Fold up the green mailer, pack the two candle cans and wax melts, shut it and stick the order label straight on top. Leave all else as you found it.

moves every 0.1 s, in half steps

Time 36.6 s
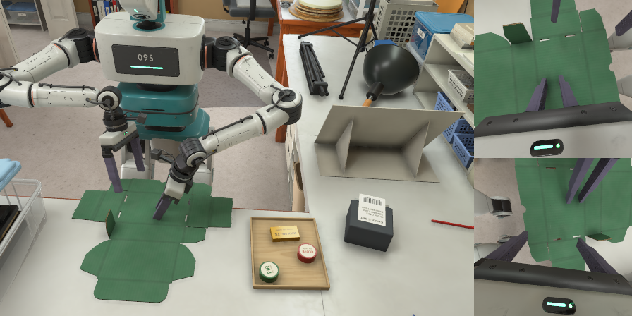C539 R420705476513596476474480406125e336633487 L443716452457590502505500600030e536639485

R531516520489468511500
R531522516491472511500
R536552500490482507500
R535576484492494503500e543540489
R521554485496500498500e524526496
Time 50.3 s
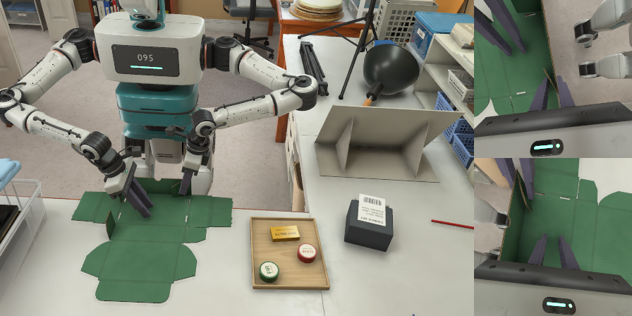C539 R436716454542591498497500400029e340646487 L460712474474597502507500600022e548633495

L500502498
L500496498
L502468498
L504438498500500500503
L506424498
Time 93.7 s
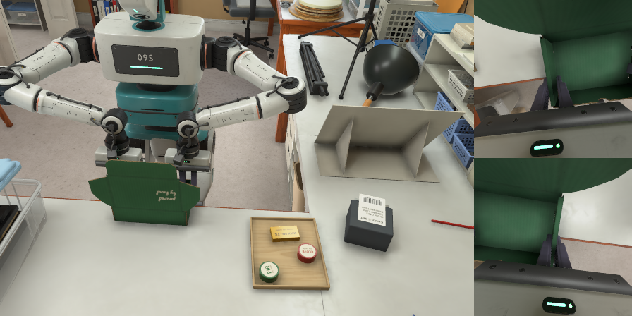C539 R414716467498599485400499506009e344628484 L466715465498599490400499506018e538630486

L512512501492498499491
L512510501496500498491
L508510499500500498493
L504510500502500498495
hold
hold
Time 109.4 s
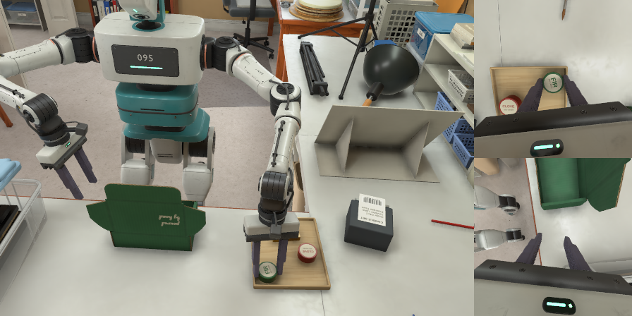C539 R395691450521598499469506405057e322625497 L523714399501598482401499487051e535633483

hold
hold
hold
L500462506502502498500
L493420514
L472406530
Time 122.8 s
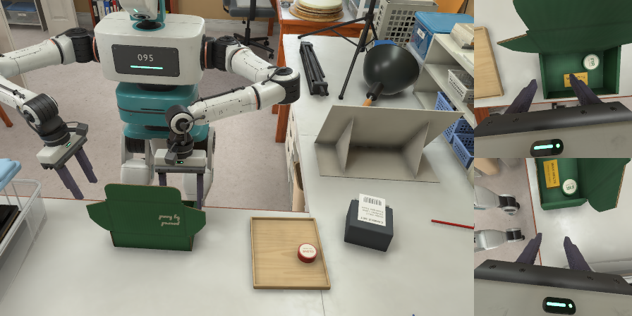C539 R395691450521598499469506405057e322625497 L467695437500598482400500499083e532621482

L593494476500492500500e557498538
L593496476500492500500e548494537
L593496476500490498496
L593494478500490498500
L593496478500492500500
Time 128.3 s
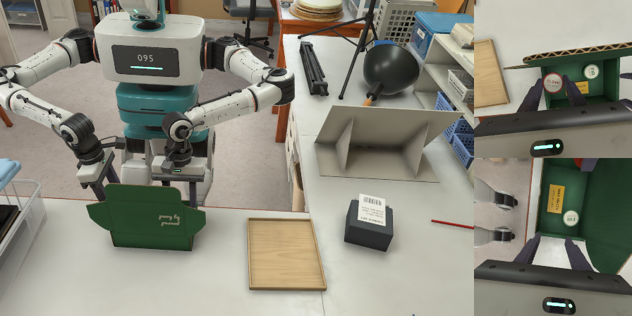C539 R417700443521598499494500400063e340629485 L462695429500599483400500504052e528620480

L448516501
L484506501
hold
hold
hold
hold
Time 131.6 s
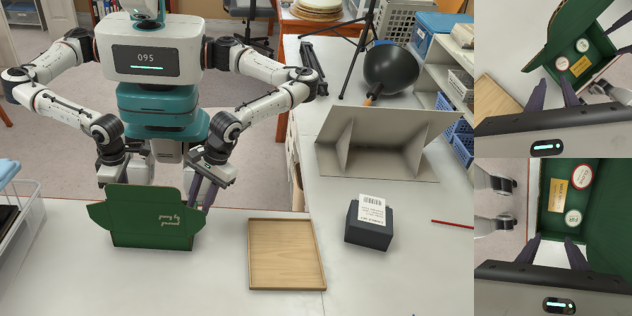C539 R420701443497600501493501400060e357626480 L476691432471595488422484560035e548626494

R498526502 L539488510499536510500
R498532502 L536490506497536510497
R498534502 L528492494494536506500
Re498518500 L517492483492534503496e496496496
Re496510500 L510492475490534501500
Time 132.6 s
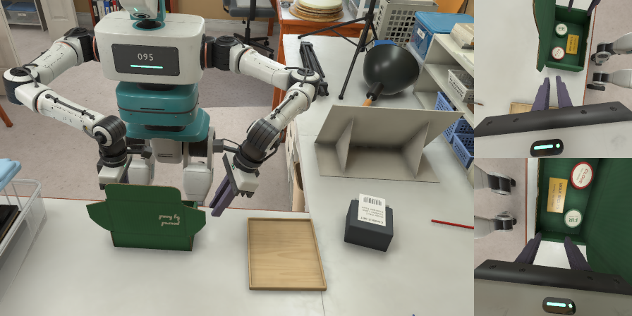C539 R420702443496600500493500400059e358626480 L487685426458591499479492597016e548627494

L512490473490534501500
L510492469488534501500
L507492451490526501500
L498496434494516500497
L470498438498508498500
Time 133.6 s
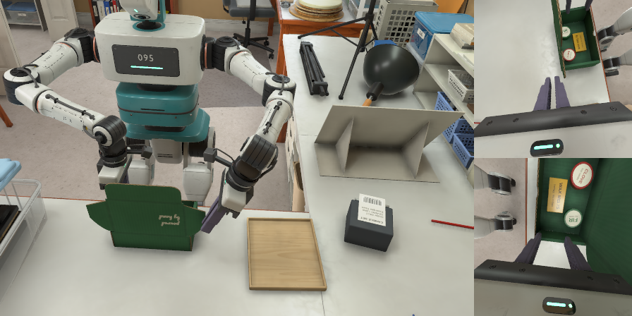C539 R420702443496600500493500400059e358626480 L482682409458591503507500600010e529626480

hold
hold
L500504496
L502506494
hold
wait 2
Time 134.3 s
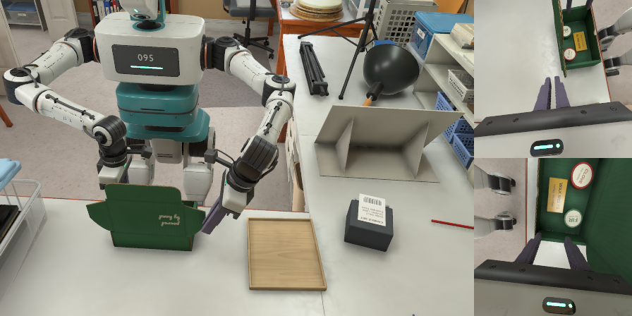C539 R420702443496600500493500400059e358626480 L483683409458591502506500600010e529626480

L498502524500500500524
L495502550500498500538
L495502548
L490502535502500502540
L477502524502502506540
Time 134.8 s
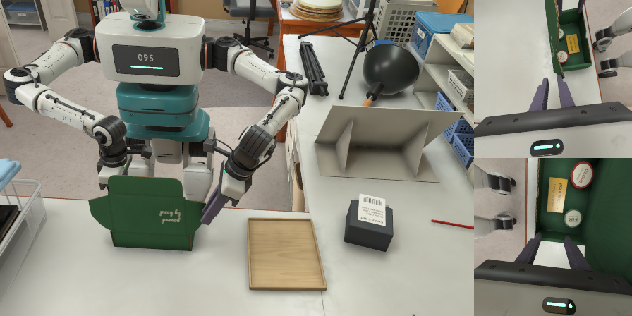C539 R420702443496600500493500400059e358626480 L481683418458591501505501600033e539627486

L467502518503502512500
L457502513503500518500
L446502505503500520495
L444504502503500520500
L448504497501500518482e492510493
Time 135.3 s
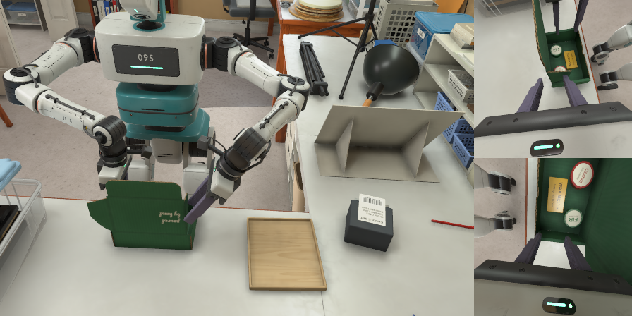C539 R420702443496600500494500400059e358626480 L470682422445584503506500600051e540631487

L461504492
L475502486500500504479
L487502485
L493504486500500500492
L497506488
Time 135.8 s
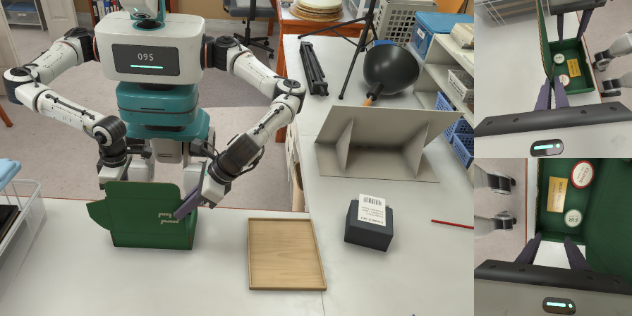C539 R420702443496600500493500400059e358626480 L464682420441581503506500600008e536631484

L499504490500500500495
L500504494
hold
L500502496
hold
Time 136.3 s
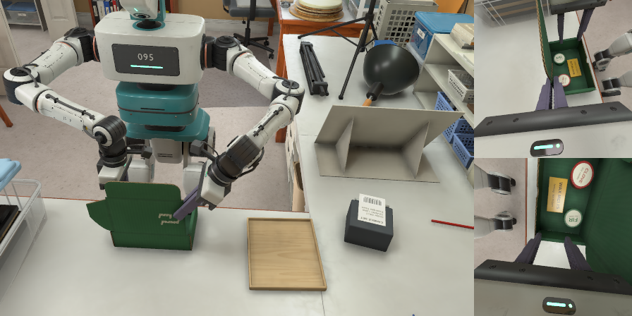C539 R420702443496600500493500400059e358626480 L464682420441581504507500600005e536632484

hold
hold
L500504496500498500511
hold
hold
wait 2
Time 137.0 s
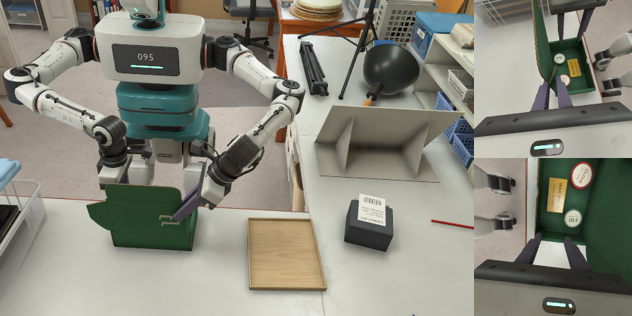C539 R420702443496600500493500400059e358626480 L464682420441581504506500600017e536632484

L500502496500498500497
hold
L500502496500500500509
L500502498500500500540
L500504504500500500540
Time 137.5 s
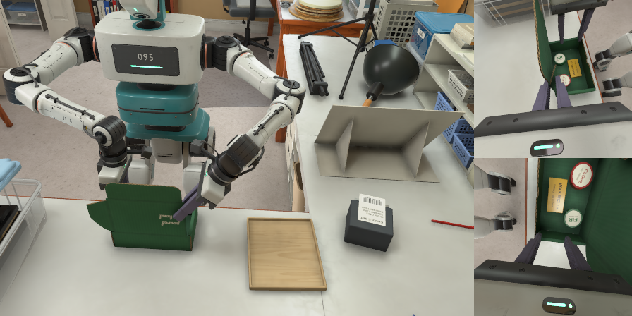C539 R420702443496600500493500400059e358626480 L464682420441581503506501600022e536632484

L505504512500500500540
L507504518502500500540
R496520502 L511502519502500500520
R496498502 L515502515502500498500
R492484505499498492500 L533504510499500490515
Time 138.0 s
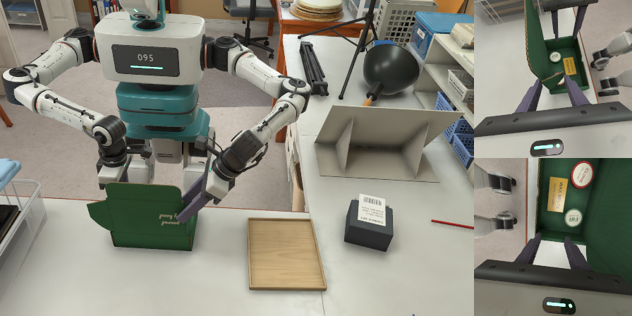C539 R420701444497600501493500400060e357626480 L467683424443582503506500600067e541632488

R485478509499498478500 L561504508499500478500
R477478512498500470500 L562514524498500472482
R473482512498500468500 L535532552498500472500e530482524
R467476492498500468481 L517546571498500474468
R455462459498500472500e438504530 L513546579500500474500
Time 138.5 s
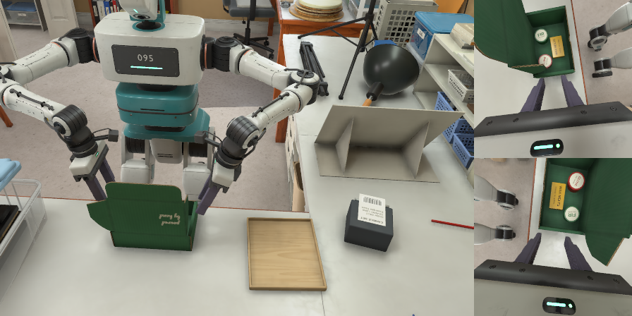C539 R412694443524597498494499400060e336628487 L478690437464593501505501600042e548628494

R446454433500500474460e459500521 L504540564500502474500
R441452426500500474500e471502516 L488532535500502472500
R449460421499500478477 L477528518500500470500
R464468412499500486500 L477522512498500470500
R495480418499500492500 L480520503498500472500
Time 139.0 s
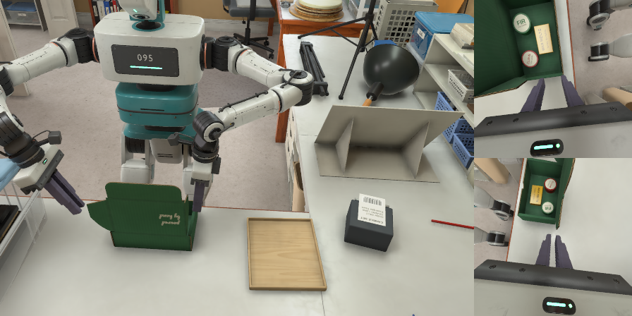C539 R399683422542591498494501400011e333628489 L474698445491600500506501600042e543626489

R532492436 L482522493500500472500
R539500459 L485522489499500478500
R523500482 L494524494499500490500
R506500496498502502503 L500526500
L500530500
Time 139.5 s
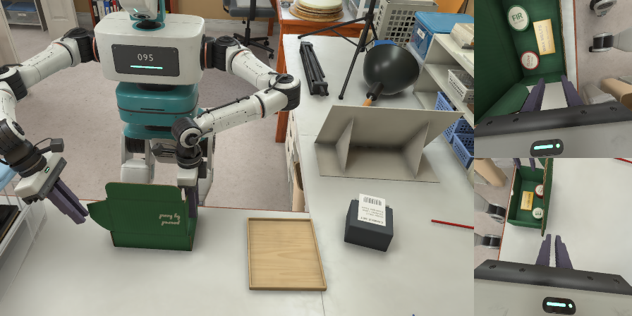C539 R405682415542591498494500400011e344628483 L471702443503600500506500600042e533626482

L502536502
R502504498
R502504498500500500503
R502504496500500500496
hold
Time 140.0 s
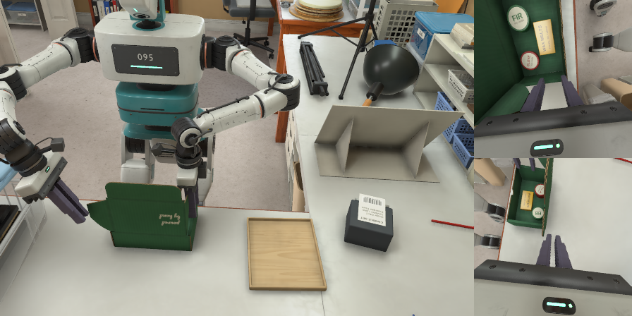C539 R405682415542591497493500400010e344628484 L471702443503600500506500600042e533626482

R502502496
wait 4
R501504492
hold
R502504494
hold
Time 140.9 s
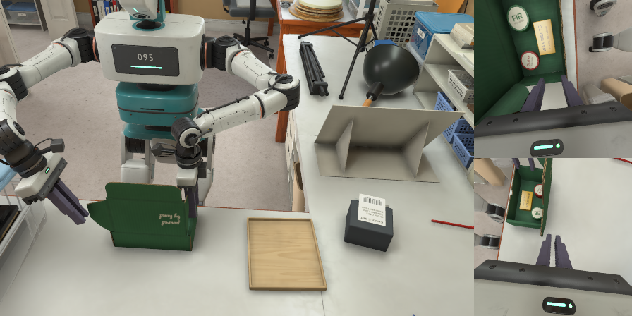C539 R405682414542591497494500400010e345628483 L471702443504600500506500600042e533626482

hold
R505504522500498500524
R511504543500498500538e457498517
R513502539e465496514
R516502529502500500540e481498509
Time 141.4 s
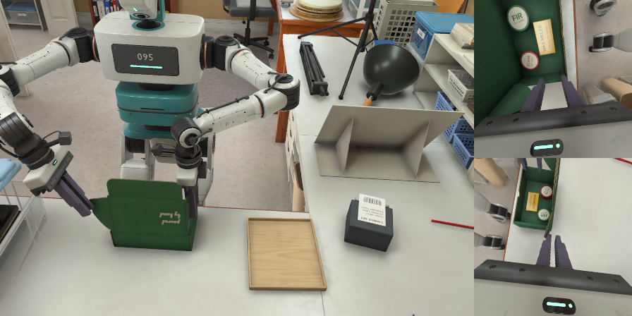C539 R407682422542591496494499400018e338628486 L471702443504600500506500600042e533626482

R525502520502500494540e488504505
R535502514501498488523
R547502507501498484500
R556502500501500480496
R558504496501500480500
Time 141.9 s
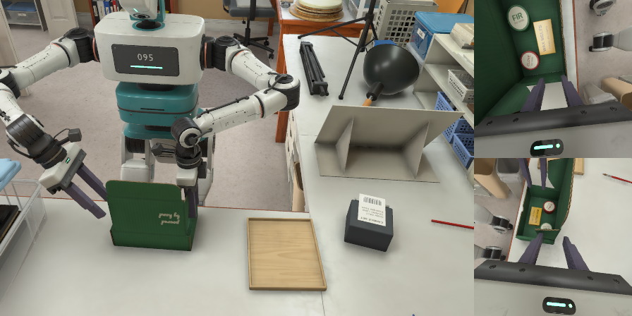C539 R418682425553584497494500400052e337631487 L471702443504600500507500600042e533626482

R552502491501500482482
R537502486
R523504482500500496481
R511504483
R503504486500500500492
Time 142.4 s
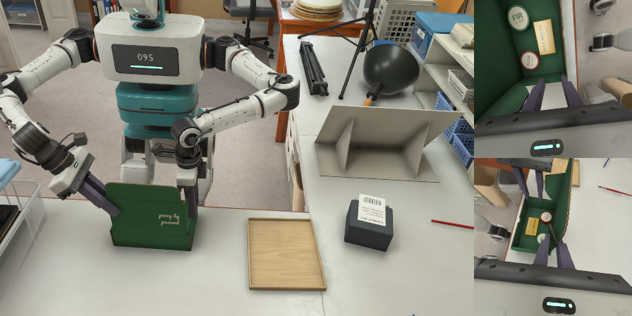C539 R425682422559581497495500400009e342634485 L471702443504600500507500600042e533626482

R501504486
R499504488500502500495
R500504494
R500504494
R500504494
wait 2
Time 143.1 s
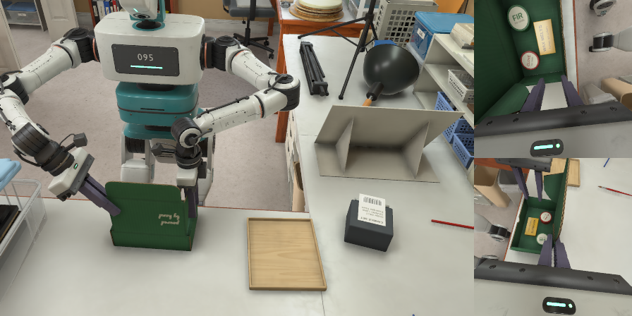C539 R425682422559581497495500400006e343634484 L471702443503600500506500600042e533626482

L504512502
L504492502500500502500
L512482499501500514500
L520478497502498526500e555498539
L526482494502498532500e561504546
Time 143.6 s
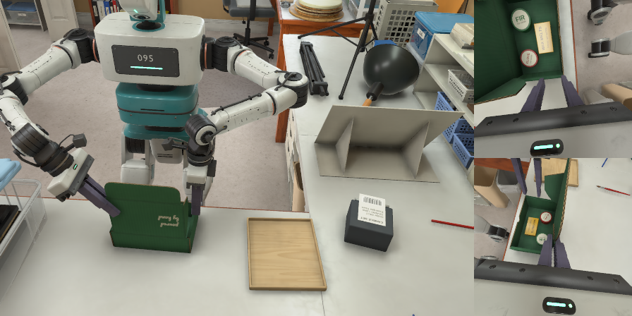C539 R425682421559581496494500400006e342634485 L475698443491600501506500600042e539626486

R500504500500500502500 L523478490500500532500e553504547
L522456471496500526500e536500532
L523430448493500520503e515490515
L522418436491500517500e504480506
L518418435491502517495
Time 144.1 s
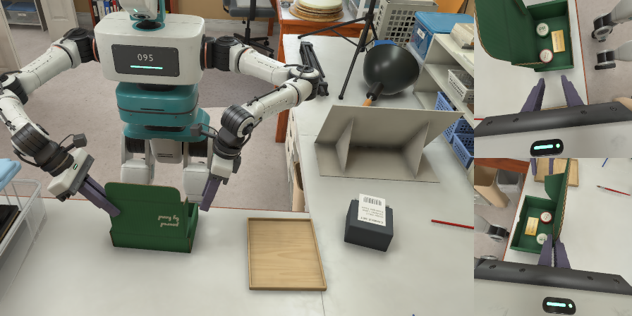C539 R425682421559581497494500400006e342634485 L481682431469595496506506600042e547625493

L502424432487502517500
L483430425485502517485
L473434420483502515500
L463438420481502515479
L444452439485500513500e464486474
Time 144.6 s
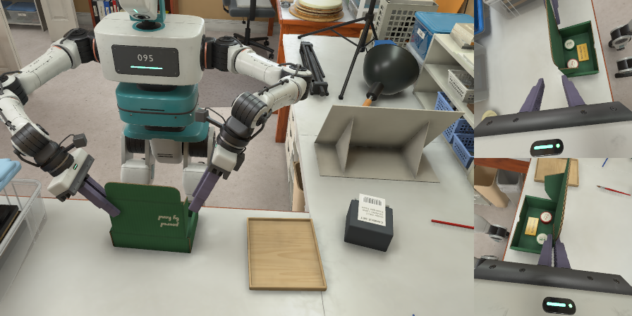C539 R425682421559581497494500400006e342634485 L474663411455588484506521598045e540621487

L425468463490500507500e460484475
L409480488e456486473
L400486504e456486477
L399490515
L407492518
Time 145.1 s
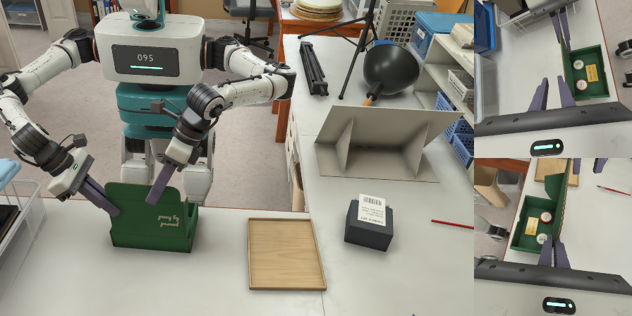C539 R425682421559581497494500400006e342634484 L449658410454587481506524597024e527617480

L443494512500500502500
L480498503
L500502500
hold
L502502502500500500516
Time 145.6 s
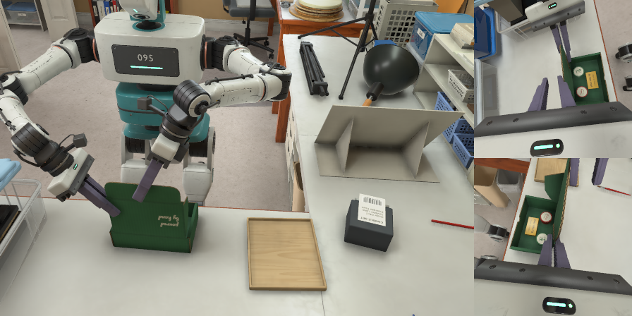C539 R425682421559581497494500400006e342634484 L444658411453586481506524597024e524617478

L501504520506502498500
L500508536512504497534
L500514536518504497500
L500522528522502495540
L499536518526502494532
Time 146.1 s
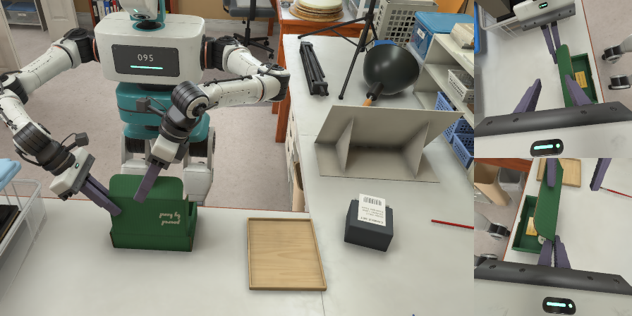C539 R426682422559581497497499400007e342634485 L444661418456590494508511599070e523617478

L497544512528502494514
L498546502518500495500
L498544496508500497500e488514495
L497540492e494512496
L497536490e496512498
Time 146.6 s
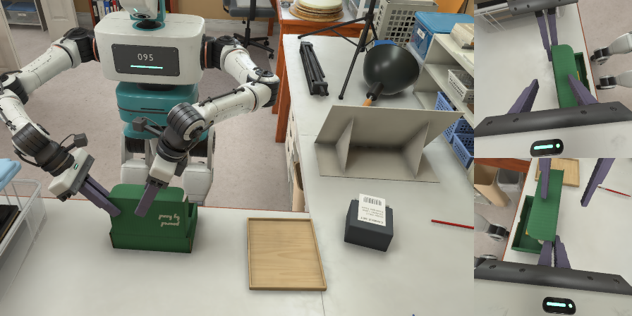C539 R425682421559581496495499400006e342634484 L444670418458590504509499600075e516620475

L497528492
R500502500502502500510 L498518496
L498506504
R500502500504504502540 L499494512
R498502502502506502540 L499492510
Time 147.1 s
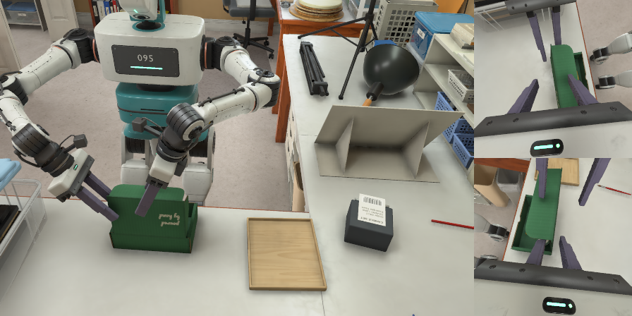C539 R425683421558581496494500400044e342635485 L444669419458591505509499600075e517620475

R496498504500506500540
R495500512e479492509
R493500520e479496509
R489500521502502502500e479500511
R481500519502500504500e479494511
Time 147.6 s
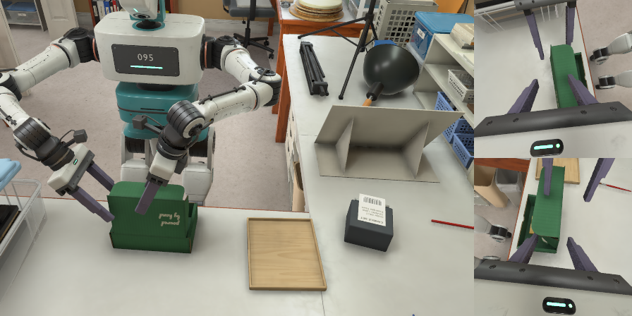C539 R423683426558582495491500400074e337634487 L444669420458591504509499600075e518619475

R455504517501500514500
R437508518502500526494
R454524537504500528500
R482542557504500526491
R496550562502498524500
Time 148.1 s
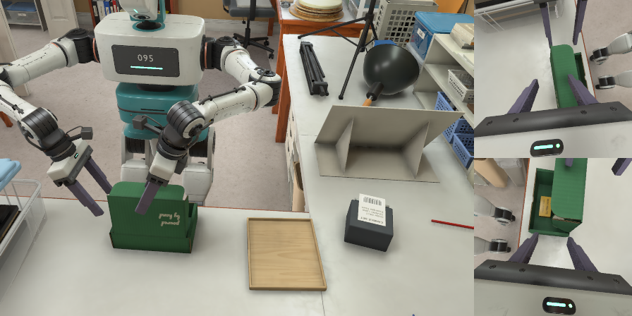C539 R413689436539592496491499400074e332630490 L444669419458591504509499600075e518620475

R503552554504498524500e508492495
R518554535504500526500
R531552514504500526500
R522548503501500516500
R508540499500500506500
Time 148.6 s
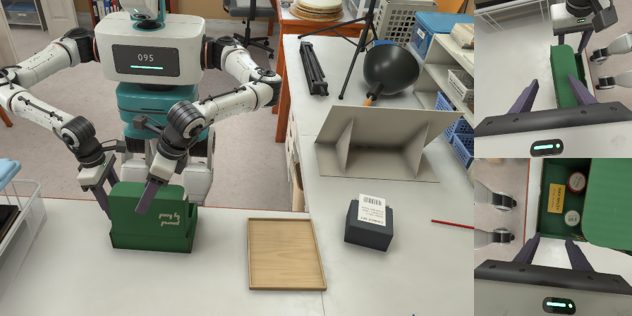C539 R418702442521598498492500400065e341630485 L444669419458591504509499600075e518620475

R500524500
hold
hold
L501518516498498494500
L504530538497496488500
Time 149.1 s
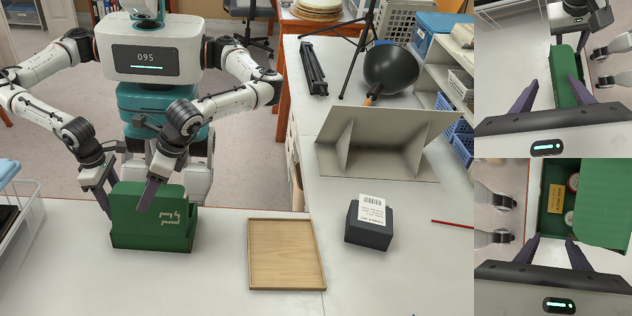C539 R418702442521598498492500400065e341630485 L444670423461592503508500600075e519620476

L503542550499496484500
L503554552499498482503
L503564546499500482500
L502566536499500482505e500502500
L502566524499500482500
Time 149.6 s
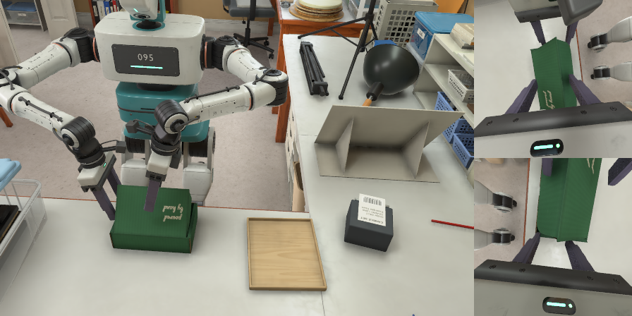C539 R418702442521598498492500400065e341630485 L445684436476597502506500600081e523621477

L501562514499500484500
L500554506499500490500
L500542500498500496500
L500530498
L500524496
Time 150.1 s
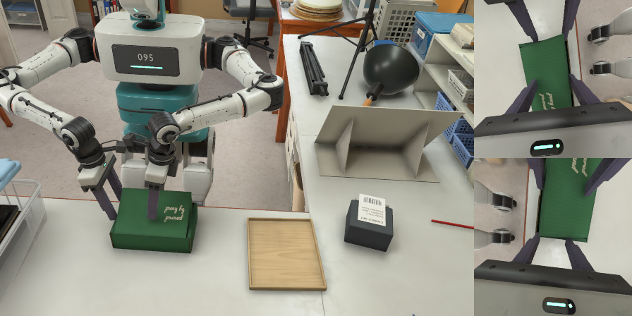C539 R418702442521598498492500400065e341630485 L445694439483598502506499600081e521624476

L500522496
L500522498
L500520498
L500518498
hold
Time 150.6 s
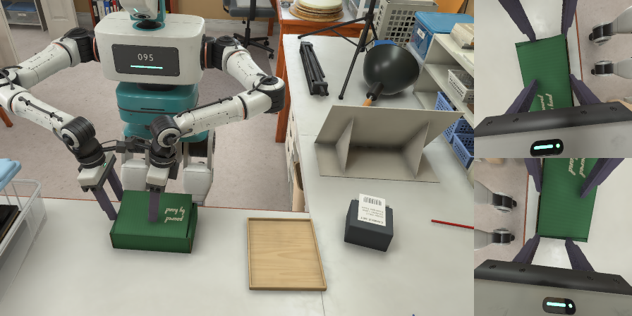C539 R418702442521598498492500400065e341630485 L445697440483598500506501600081e522625476

L500516496
L500514496
hold
L500514500504500500497
L503514512504500494500
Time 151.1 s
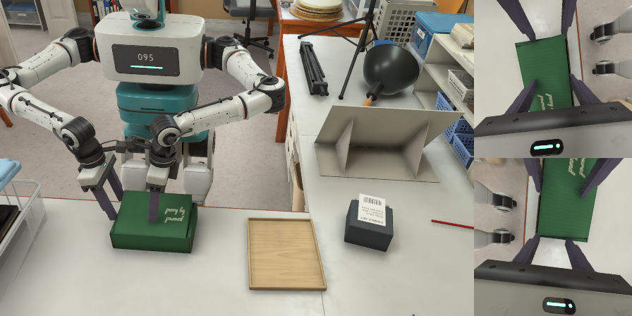C539 R418702442521598498492500400065e341630485 L445698440483599499506502600082e522625476

L504514528503500488500
L505512542505500488500
R496522500 L503510546505500492488e498488500
L503510542504500496500e504494502
L501512540504500498490e508498503
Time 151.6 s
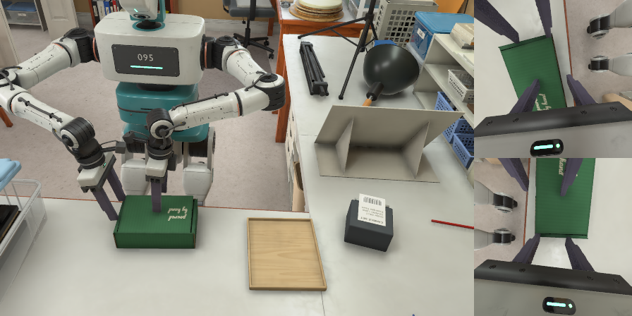C539 R418702442521598499492501400065e341630485 L446699450491600500506501600061e522623476

L503514540e508502503
L502516536
L501516522
L501518508
L500512500
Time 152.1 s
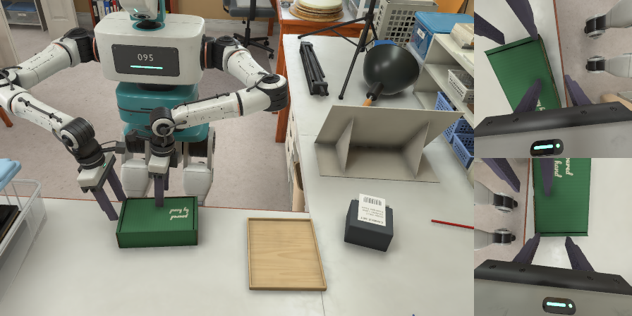C539 R418702442522598499491501400064e341630485 L447702456491600500506501600060e524624477

L500508500
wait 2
R498482500 L502472500
R496446496496502502477 L510440499502500502484
R487432481484510503500e483454509 L532430498500496506500
R472446466474518504470 L558442498501494510470e569482540
